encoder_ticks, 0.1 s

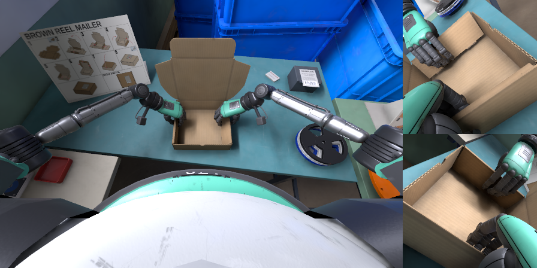R joints 38 41 -64 82 90 -53 -67, 414 -110 31, 0 2 -100, 4 100 2, 29, tips 15 26 124, 21 70 125, 4 71 125, -12 74 121, -28 68 109. L joints 38 40 -63 83 89 -55 -68, 412 111 31, 0 -1 -100, 0 100 -1, 3, tips 16 -37 123, 22 -55 125, 2 -55 125, -12 -57 120, -27 -57 109. Torso joints 390. Base. Head 0 63. Camera 67 0 627, 44 0 -90, 0 -100 0
2483,2512,1315,2986,3073,1445,1287,29,15,26,124,21,70,125,4,71,125,-12,74,121,-28,68,109,2477,2507,1326,2989,3057,1426,1277,3,16,-37,123,22,-55,125,2,-55,125,-12,-57,120,-27,-57,109,390,0,0,2048,2049,2766

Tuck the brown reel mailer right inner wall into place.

2496,2514,1295,2980,3081,1452,1287,12,15,28,123,21,65,124,4,68,124,-12,74,121,-28,65,109,2475,2499,1323,2975,3055,1430,1271,0,21,-72,104,19,-34,115,4,-43,119,-12,-56,120,-27,-57,109,388,0,0,2048,2049,2765
